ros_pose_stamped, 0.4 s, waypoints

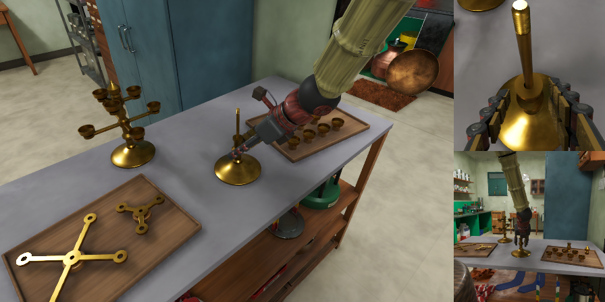R 680 -179 883, 63 17 -76, 25 -97 -1, 50. Camera 260 232 1348, 59 -51 -63, -67 -74 -2
pose: {position: {x: 0.6799, y: -0.1786, z: 0.8826}, orientation: {x: -0.931, y: -0.114, z: -0.343, w: 0.050}}
gripper: {position: 0.0496}

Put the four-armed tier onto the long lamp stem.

pose: {position: {x: 0.6209, y: -0.1663, z: 0.9193}, orientation: {x: -0.931, y: -0.114, z: -0.345, w: 0.049}}
gripper: {position: 0.0296}
